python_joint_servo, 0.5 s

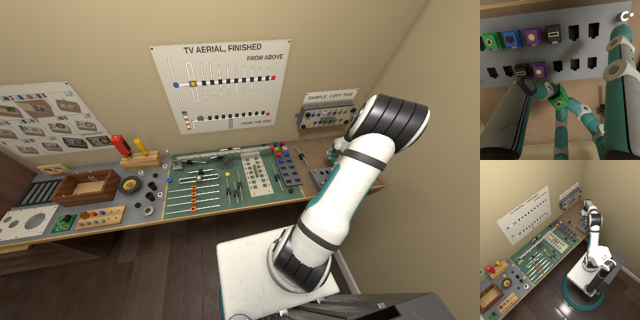R joints 50 35 90 0 56 -76, 442 -447 102, 0 0 -100, 90 45 0, 19, tips 0 -19 145, 97 -32 142, 7 15 145, -8 15 145, -89 -29 145. Torso joints 665. Base. Camera 17 167 758, 63 -14 -77, -23 -97 0
arm.servo_j([0.866, 0.603, 1.571, 0.004, 0.969, -1.330])
arm.gripper.move(0.019)
arm.move_thumb(0.000, -0.019, 0.145)
arm.move_index(0.097, -0.032, 0.142)
arm.move_middle(0.007, 0.015, 0.145)
arm.move_ring(-0.008, 0.015, 0.145)
arm.move_little(-0.089, -0.029, 0.145)
torso.move(0.665)
base.move(0.000, 0.000, 0.000)

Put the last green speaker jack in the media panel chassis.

arm.servo_j([1.015, 0.814, 1.226, -0.001, 1.103, -0.998])
arm.gripper.move(0.018)
arm.move_thumb(0.000, 0.019, 0.113)
arm.move_index(0.100, -0.032, 0.141)
arm.move_middle(0.000, -0.017, 0.122)
arm.move_ring(0.001, -0.016, 0.123)
arm.move_little(-0.090, -0.029, 0.145)
